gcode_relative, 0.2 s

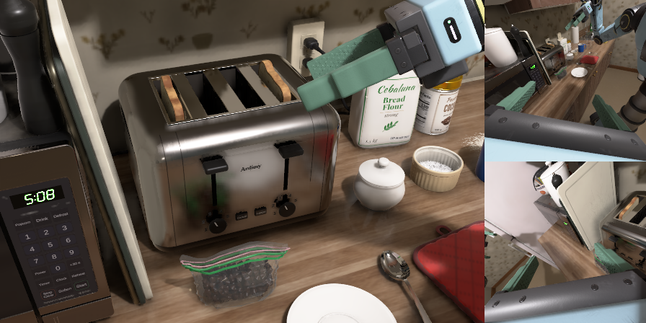R 311 -363 392, 81 33 -49, 23 -94 -25, 108. L 436 103 365, -12 -92 -36, -90 25 -35, 110. Camera 205 31 593, 34 -74 -58, -91 -41 -1

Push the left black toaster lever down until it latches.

T1 G91 G1 X10.5 Y-5.7 Z-8.7 A-0.2 B2.1 C-3.0 S67.5
